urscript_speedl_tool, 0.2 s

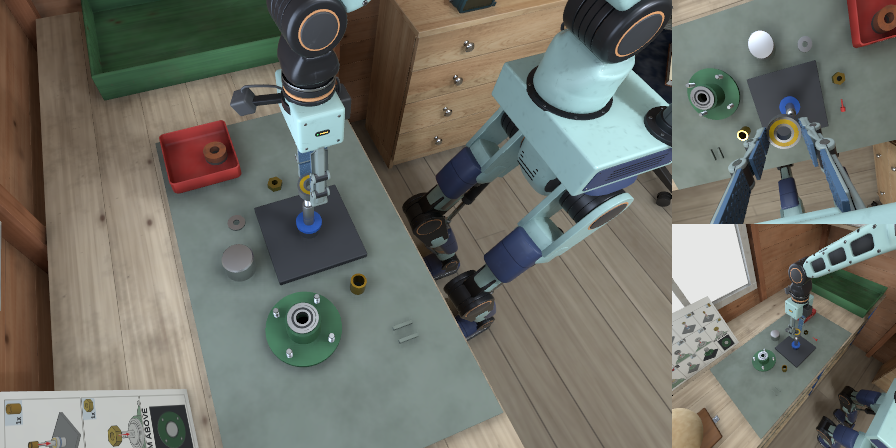R -22 551 419, 0 100 0, -36 1 93, 46. Base. Camera 748, 2 85 52, 100 -3 0

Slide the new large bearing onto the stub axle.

speedl(in_tool([0.014, 0.054, 0.091, 0.00, 0.00, 0.00]), a=5)
rq_move(185)
set_base([0.000, 0.000, 0.00])
